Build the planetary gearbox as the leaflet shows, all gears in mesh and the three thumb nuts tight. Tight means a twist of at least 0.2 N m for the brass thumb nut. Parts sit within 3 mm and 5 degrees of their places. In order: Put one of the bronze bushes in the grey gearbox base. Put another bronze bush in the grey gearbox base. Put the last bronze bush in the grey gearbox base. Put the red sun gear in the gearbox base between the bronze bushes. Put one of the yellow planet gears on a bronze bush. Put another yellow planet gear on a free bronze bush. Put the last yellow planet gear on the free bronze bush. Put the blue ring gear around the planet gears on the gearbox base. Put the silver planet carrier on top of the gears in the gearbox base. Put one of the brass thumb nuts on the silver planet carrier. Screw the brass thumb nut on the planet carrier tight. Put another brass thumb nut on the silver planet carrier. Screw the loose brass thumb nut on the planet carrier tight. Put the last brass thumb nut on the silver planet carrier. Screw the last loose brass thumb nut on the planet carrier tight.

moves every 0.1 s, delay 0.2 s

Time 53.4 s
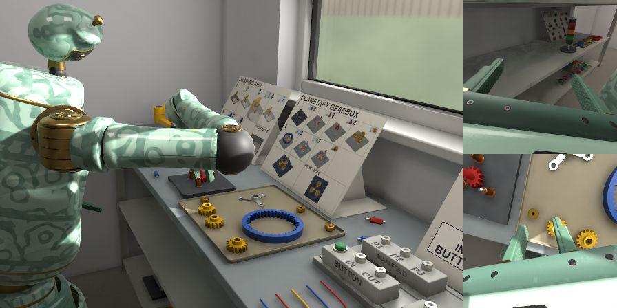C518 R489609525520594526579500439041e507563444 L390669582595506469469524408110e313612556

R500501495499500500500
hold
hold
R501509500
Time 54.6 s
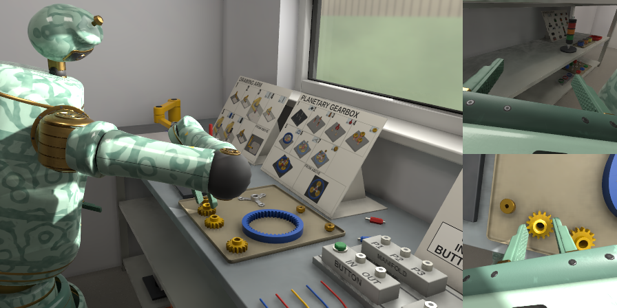C518 R491624518519595525579500439041e506571436 L390669582595506469469524408110e313612556

hold
R500499500500500500460
hold
hold
hold
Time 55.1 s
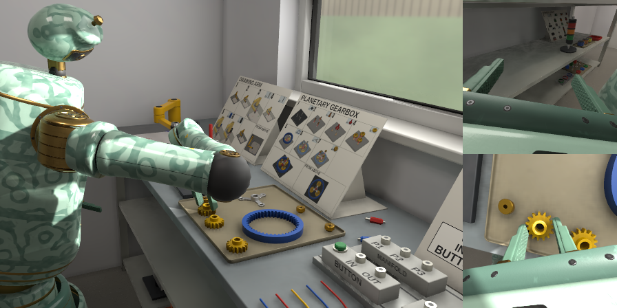C518 R491625518520595525579500439041e506572436 L390669582595506469469524408110e313612556

R499495500
R499488500
R500476500
R500464500
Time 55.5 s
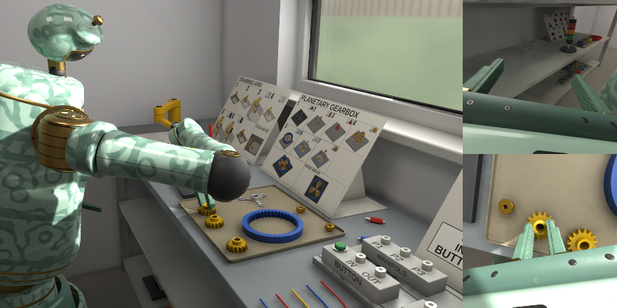C518 R491624518519595525579500439022e506571436 L390669582595506469469524408110e313612556

R499460506
R497463515
R496474520
R495486520
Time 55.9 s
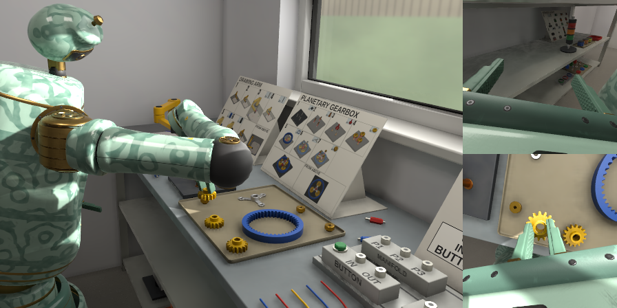C518 R491612519520595525579500439022e507564438 L390669582595506469469524408110e313612556

R497495514
R499499507
hold
hold
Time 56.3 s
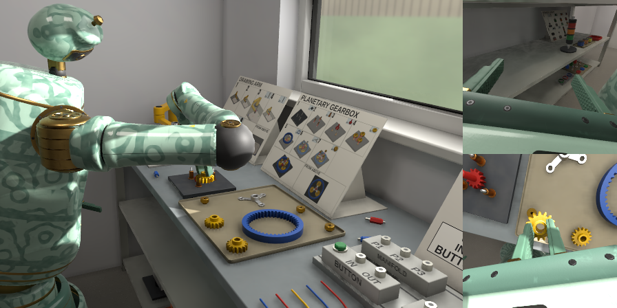C518 R490605526519595525579500439022e508560447 L390669582595506469469524408110e313612556

hold
R498499508
R496500518500499500500
R493500531500498500500
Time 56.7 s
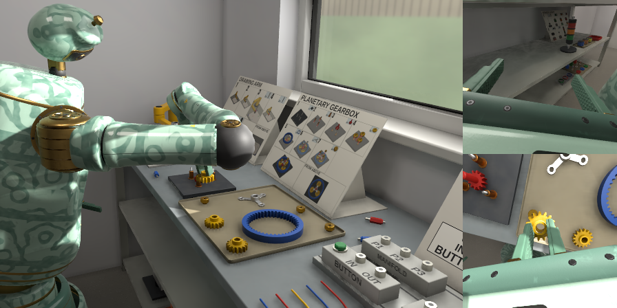C518 R490605527520595525579500439022e508560447 L390669582595506469469524408110e313612556

R491500541500497500500
R490500547500497501500
R490501549501497501500
R490503545501497500500
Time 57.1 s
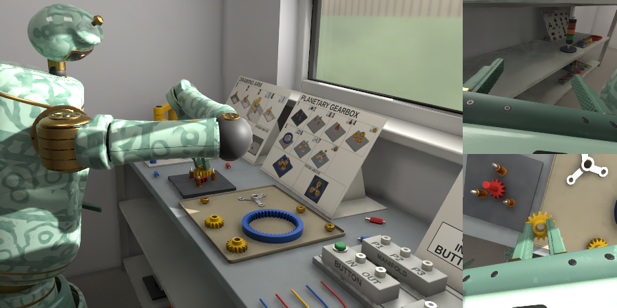C518 R487605541518595525581500441022e507560460 L390669582595506469469524408110e313612556

R492506539501497500500
R495511525501498500500
R497514511
R499510502
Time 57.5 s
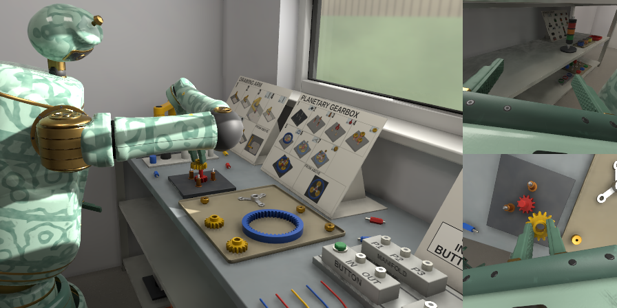C518 R483607559516595525583501444022e503560477 L390669582595506469469524408110e313612556

hold
hold
hold
R500504500500500499500
R500508500
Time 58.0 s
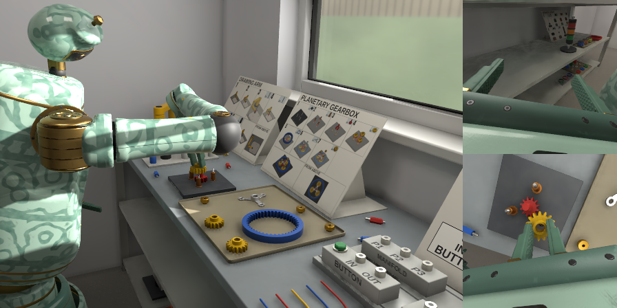C518 R482610560516595526583501445022e502563479 L390669582595506469469524408110e313612556

R499510499500500499500
R499510499
R500512499
R500513500
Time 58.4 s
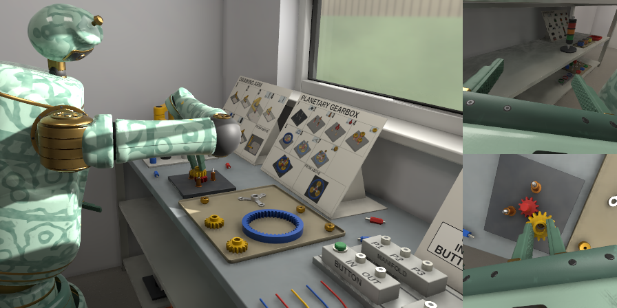C518 R482614560518595526583500445022e502564479 L390669582595506469469524408110e313612556

R500513500
R499513499
R499511499
R500509499
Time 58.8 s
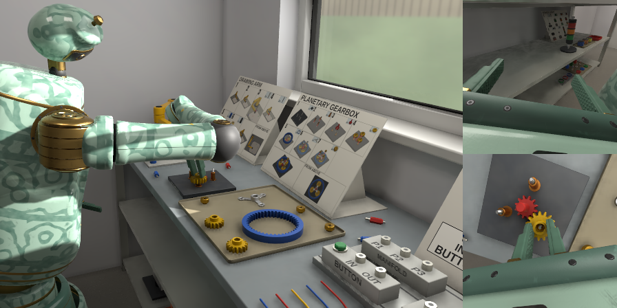C518 R482619560518595526583500445022e502567479 L390669582595506469469524408110e313612556

R500505500
Re500506499
R500501500500500500500
hold
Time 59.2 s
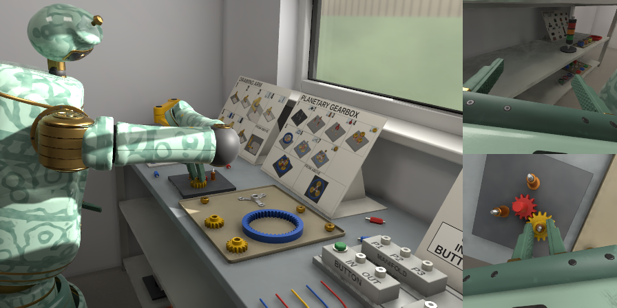C518 R482622560518595526583500445022e501570479 L390669582595506469469524408110e313612556

R500501500500500500515
R500500500500500500509
hold
hold
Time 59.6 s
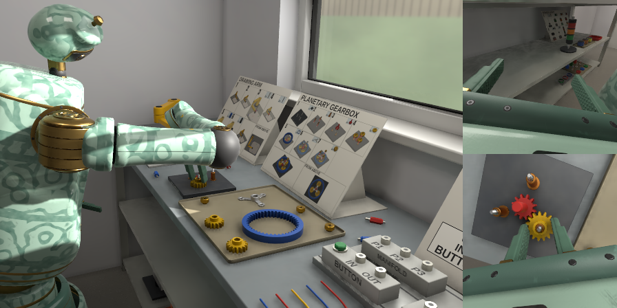C518 R482623560518595526583500445037e501571479 L390669582595506469469524408110e313612556

hold
hold
R500499499
hold
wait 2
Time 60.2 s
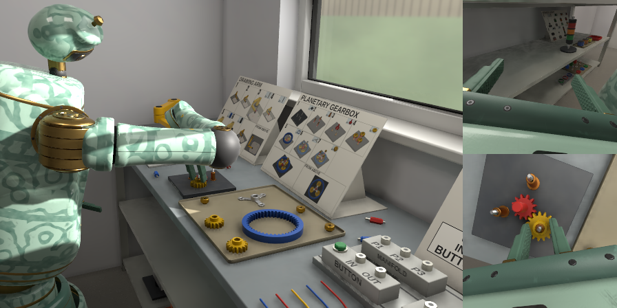C518 R482622560518595526583500445031e501571479 L390669582595506469469524408110e313612556

R499489500
R500477499
R501465493
R503460483500500500511
R507471466500503500500
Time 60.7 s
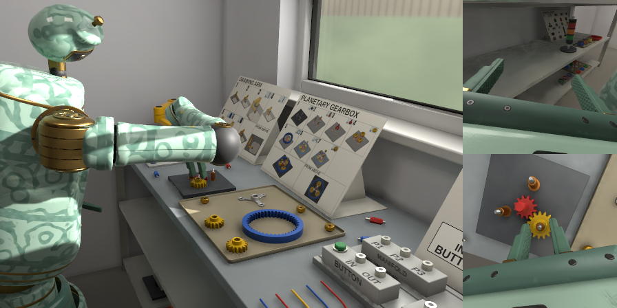C518 R482618560518595527583500445031e502568479 L390669582595506469469524408110e313612556

R510487452500506501500
R512499444499507501500
R512503443499507501500
R511504443499507501500
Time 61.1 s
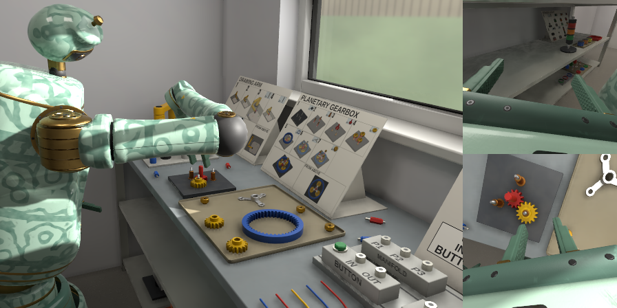C518 R485606548519595526581500441042e506561468 L390669582595506469469524408110e313612556

R511504443499506500500
R512505442499506500500
R512505444499506500500
R510507448499506501500
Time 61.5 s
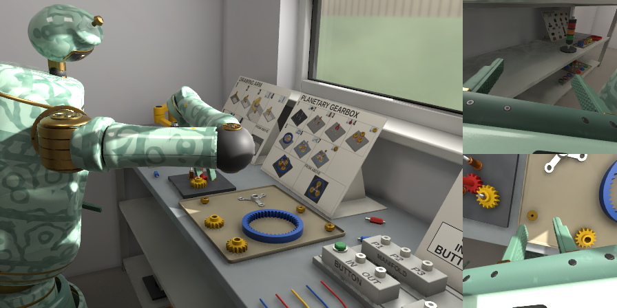C518 R490607527520595525576501435042e507562444 L390669582595506469469524408110e313612556

R508509456499505501500
R506515471499504500500
R503517485
R501513495
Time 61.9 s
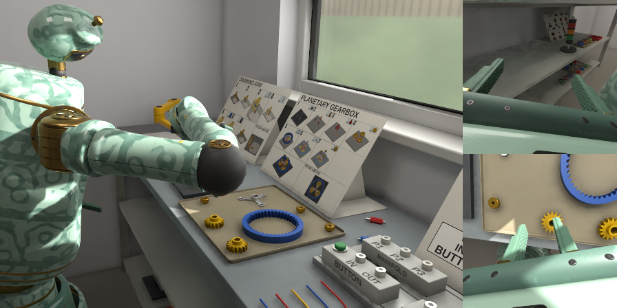C518 R495610505522595523570501429042e502564421 L390669582595506469469524408110e313612556

hold
hold
hold
R500506500
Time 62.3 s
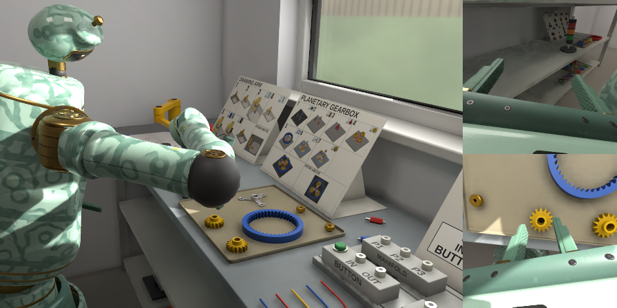C518 R496615500523595521569500427042e500566417 L390669582595506469469524408110e313612556

R501513501
R501518502
R502519502
R502516501
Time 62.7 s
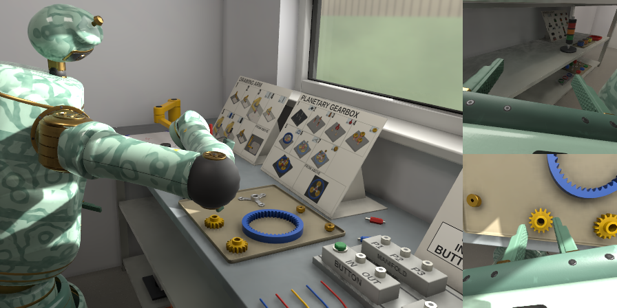C518 R496618500523595521569500427042e500567417 L390669582595506469469524408110e313612556

R501512501
R500507500
hold
hold
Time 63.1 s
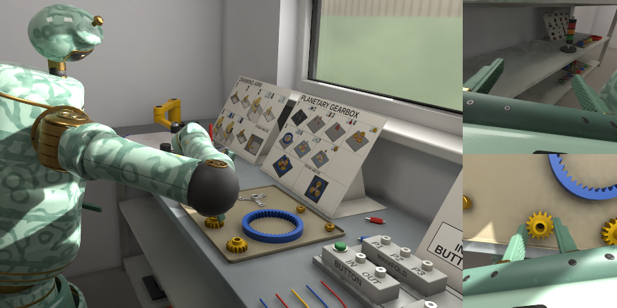C518 R497625500523595521569500427042e500571418 L390669582595506469469524408110e313612556

hold
R500499500500499500460
hold
R500499500500500500500
